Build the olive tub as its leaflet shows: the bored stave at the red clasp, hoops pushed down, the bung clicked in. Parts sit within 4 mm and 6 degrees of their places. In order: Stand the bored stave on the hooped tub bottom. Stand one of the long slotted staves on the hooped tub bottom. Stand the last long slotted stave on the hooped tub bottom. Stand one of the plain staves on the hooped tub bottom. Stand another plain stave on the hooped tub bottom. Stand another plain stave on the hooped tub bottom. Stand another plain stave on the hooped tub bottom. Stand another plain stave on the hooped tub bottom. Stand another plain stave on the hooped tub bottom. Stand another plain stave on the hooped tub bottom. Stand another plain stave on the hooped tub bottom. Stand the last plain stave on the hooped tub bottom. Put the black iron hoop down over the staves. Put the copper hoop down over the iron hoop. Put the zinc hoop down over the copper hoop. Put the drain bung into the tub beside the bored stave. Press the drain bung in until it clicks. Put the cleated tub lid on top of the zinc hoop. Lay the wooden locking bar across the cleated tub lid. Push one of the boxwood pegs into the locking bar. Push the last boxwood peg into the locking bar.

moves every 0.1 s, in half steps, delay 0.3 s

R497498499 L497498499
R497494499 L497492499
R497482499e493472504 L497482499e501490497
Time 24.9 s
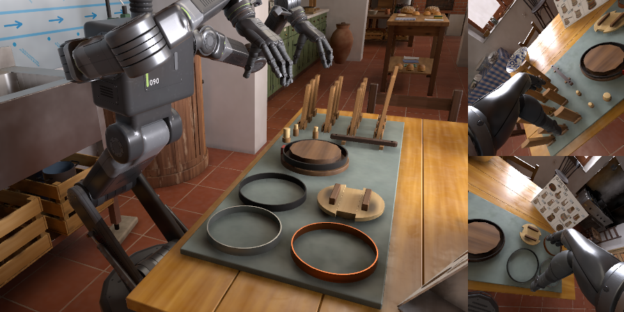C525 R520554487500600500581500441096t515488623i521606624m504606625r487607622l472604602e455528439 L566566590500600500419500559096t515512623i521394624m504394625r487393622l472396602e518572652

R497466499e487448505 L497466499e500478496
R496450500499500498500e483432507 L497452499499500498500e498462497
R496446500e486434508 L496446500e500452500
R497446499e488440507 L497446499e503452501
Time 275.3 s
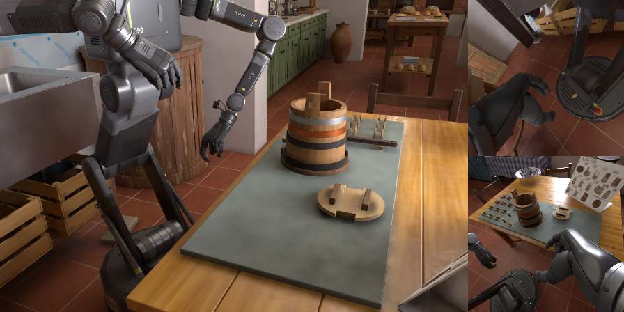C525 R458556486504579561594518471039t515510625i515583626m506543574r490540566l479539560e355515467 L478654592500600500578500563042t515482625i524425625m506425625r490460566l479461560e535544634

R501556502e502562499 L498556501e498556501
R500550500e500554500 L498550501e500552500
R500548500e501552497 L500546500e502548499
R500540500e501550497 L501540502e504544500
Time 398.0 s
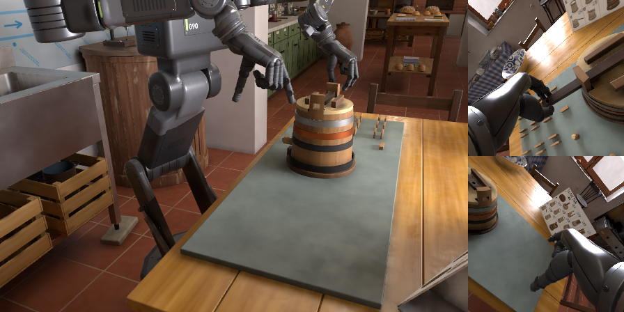C525 R515557451501600500598499478072t515488623i515606624m506544574r490540566l479539560e413514455 L583577552501600500412501547016t515469624i524438626m506439626r490460566l479461559e583507638

L492496486500502500500e503490477
L489496481502504499500t501487496r500500497l500500498
L489496481t501488496i499506498m499507497r500499497l500500498
L493496488502502499500t500490497i500504499m499505498l500499498
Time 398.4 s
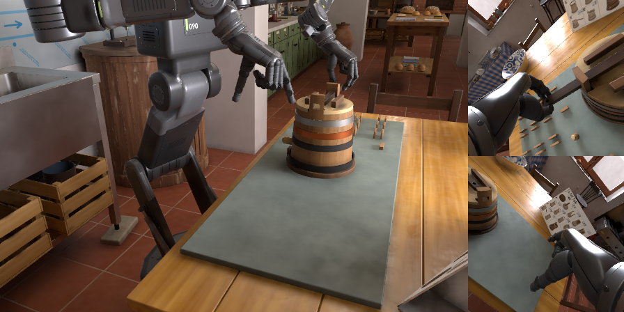C525 R515557451501600500598499478072t515488623i515606624m506544574r490540566l479539560e413514455 L583577551501600500412501548013t515468624i523439625m507439626r490460562l479461555e583507637

Lt500492498i500503499r500499497l500499498
Lm500504498
L499498503498500501500t500493498r500499499l500499499
Lr499498500l500499500
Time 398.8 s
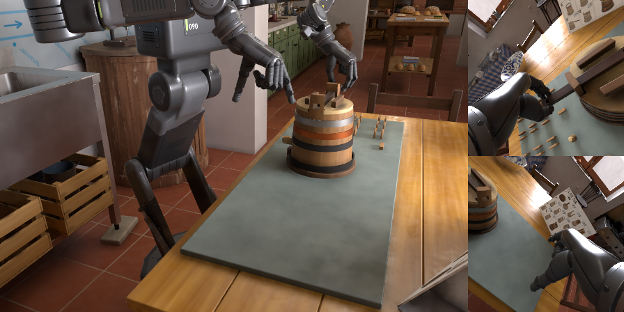C525 R515557451501600500598499478072t515488623i515606624m506544574r490540566l479539560e413514455 L582577548501600501413500549014t515468624i524439625m506440626r490459559l479460553e584506633

Lt500492498
Lt501490497i499504499m500505498r500499499l500499500
Lt501489497m500506498
Lt501488497i499505499l500499499
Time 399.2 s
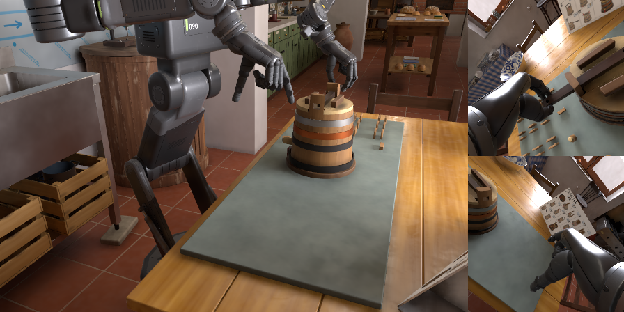C525 R515557451501600500598499478072t515488623i515606624m506544574r490540566l479539560e413514455 L582577548501600501413500549014t515469624i524439625m506440625r490458557l478459552e584506633

hold
hold
Lt500491498i500504499m499505498
Lt500494498i500503499m499504498
Lt500495498i500502499r500500501l501501501
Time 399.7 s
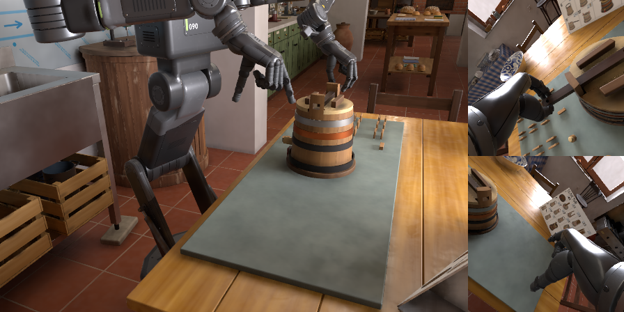C525 R515557451501600500598499478072t515488623i515606624m506544574r490540566l479539560e413514455 L582577548501600501413500549014t516468624i524439626m507439626r490457556l478458551e584506633

Lt500496499m500503499r500501502l501501502
Lt500495499i499501500r500501503l501501503
Lt501490497i499503499m500505498
Lt501486496i499506498m499507497r499500500l500500501
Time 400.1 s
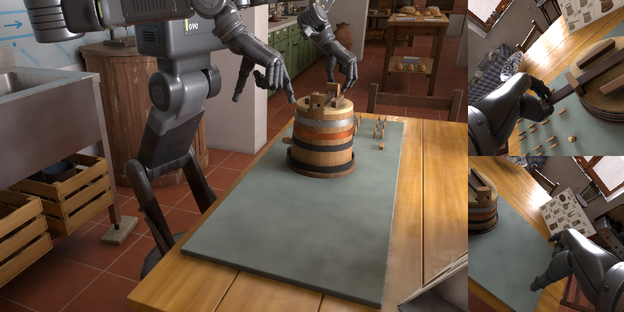C525 R515557451501600500598499478072t515488623i515606624m506544574r490540566l479539560e413514455 L582577548501600501413500549015t515469624i524439625m506440625r490458557l478459551e584506633

Lt501488496i499505498r499499498l500500498
hold
Lt501487496i499506498r500499498l500499498
Lt501486496m500508497r500499498
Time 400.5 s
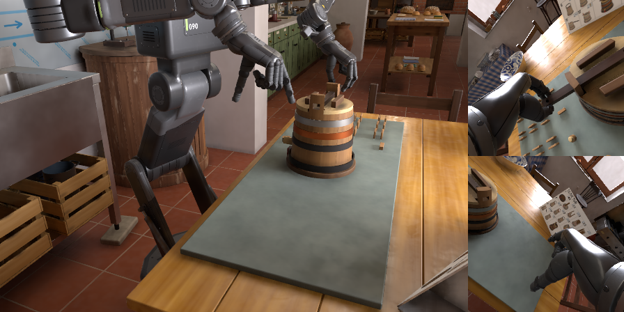C525 R515557451501600500598499478072t515488623i515606624m506544574r490540566l479539560e413514455 L582577548501600501413500549014t516468624i524439625m506440626r490458559l479459554e584506633

Ll500499499
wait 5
L495496496
L492496490500502500500
L490498485
L487500480
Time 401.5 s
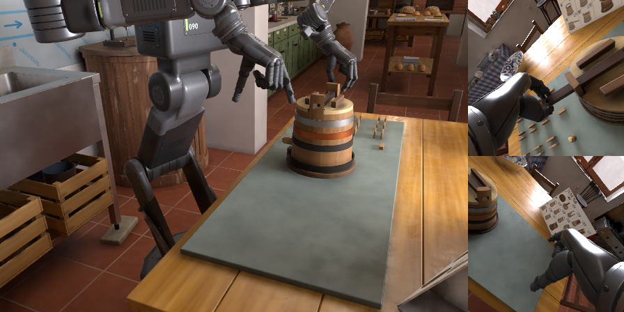C525 R515557451501600500598499478072t515488623i515606624m506544574r490540566l479539560e413514455 L582577548501600501413500549013t515468624i523439625m506440626r490457556l478458551e584506633

L483498473
L480498468
L477498467
L478498469
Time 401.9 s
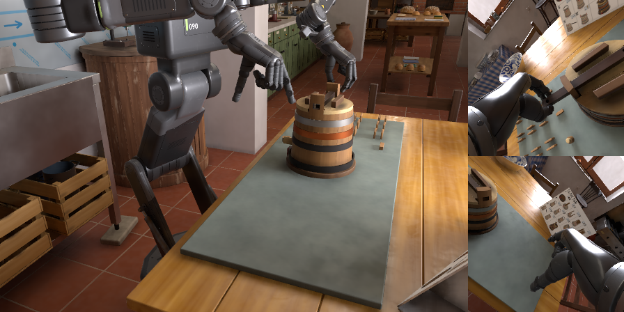C525 R515557451501600500598499478072t515488623i515606624m506544574r490540566l479539560e413514455 L580577545501600501414500550013t515468624i523439625m506440626r490457556l478458551e584506629

L487498480
hold
hold
hold
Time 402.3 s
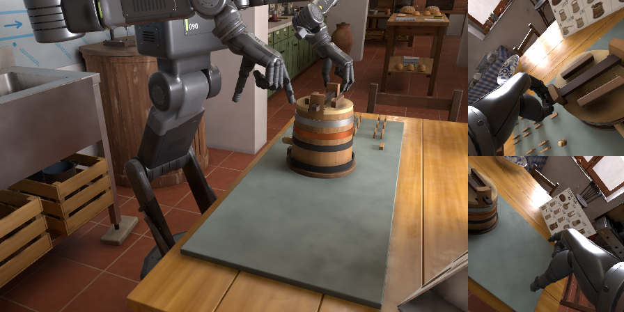C525 R515557451501600500598499478072t515488623i515606624m506544574r490540566l479539560e413514455 L576577538501600501414500550013t515468624i523439625m506440626r490457556l478458551e585506620

hold
hold
hold
Lt501487496i500505499
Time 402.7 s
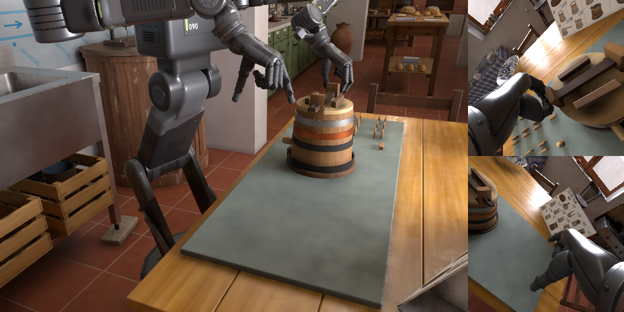C525 R515557451501600500598499478072t515488623i515606624m506544574r490540566l479539560e413514455 L575577537501600501414500550013t515468624i523439625m506440626r490457556l478458551e585506619

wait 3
Lt500489497i499504499m500506497
Lt500490497i499503499
Lt500491498
hold
hold
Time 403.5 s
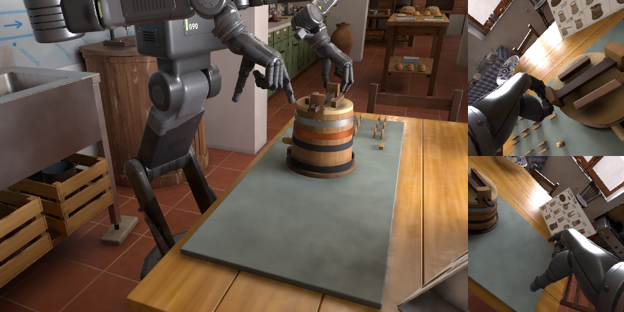C525 R515557451501600500598499478072t515488623i515606624m506544574r490540566l479539560e413514455 L575577537501600501414500550014t515468624i524439626m506440626r490457556l478458551e585506619

hold
Lm499505498
hold
Lt500492498i500502499
Lr500500501
Lm500504498l501501501
Lt501490497i499503499m500505498
Lt501489496i499504499m500506497
Lt501488496i499505499m500507497r500500499l500500499
Lt501486496m500508497l500499499
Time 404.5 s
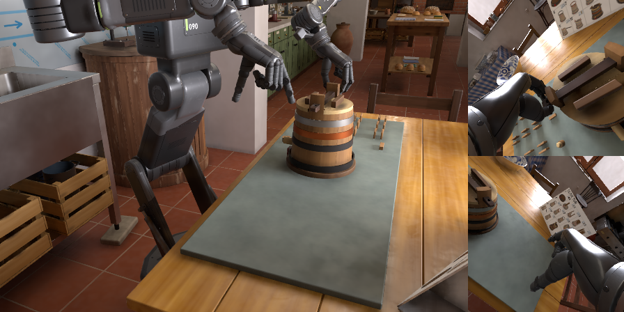C525 R515557451501600500598499478072t515488623i515606624m506544574r490540566l479539560e413514455 L575577537501600501414500550014t515468625i524439625m506440625r490457557l478458551e585506619

Li499506499
Lt501490498i499504499m500506498
Lt500497499i500501499m500502499l500501500
Lt500501500i500499500m500499500
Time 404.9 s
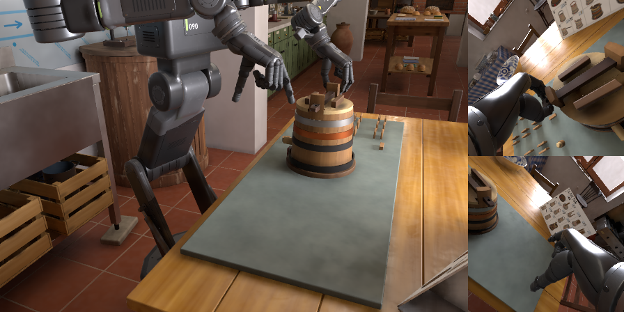C525 R515557451501600500598499478072t515488623i515606624m506544574r490540566l479539560e413514455 L575577537501600501414500550014t515468624i524439625m506440625r490457556l478459551e585506619

Lt500501500i500498500m500498500
Lt500502500i500498500m500498500r500500501
Lt500502500i500497500m500498500
Lt500506500i500494500m500493500r500501502l501500501
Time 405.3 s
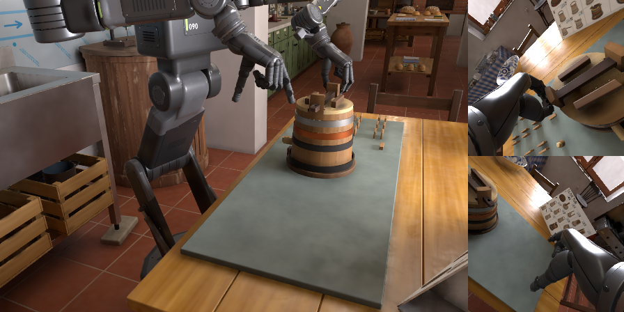C525 R515557451501600500598499478072t515488623i515606624m506544574r490540566l479539560e413514455 L575577537501600501414500550015t515469624i524439625m507439626r490457556l478458551e585506619

Lt500506500i500493500m500493500r500502504l501501503
Lr500501504l501502504
Lr500501503l501501506
Lr500500502
Lr500500502l500501503
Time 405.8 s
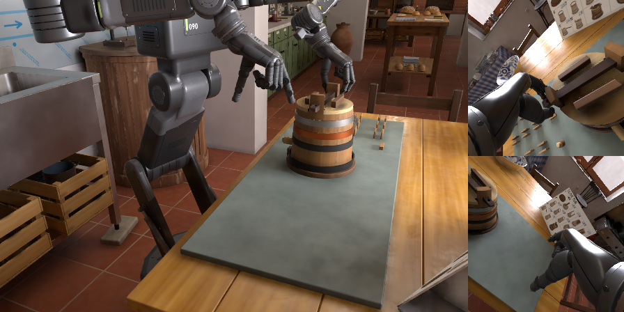C525 R515557451501600500598499478072t515488623i515606624m506544574r490540566l479539560e413514455 L575577537501600501414500550027t515474625i524432626m507432626r490458558l478459552e585506619

Lr500500502l500500502
Lr500500502l500500502
L499494503r500500502
L502480508r500500502e497482504
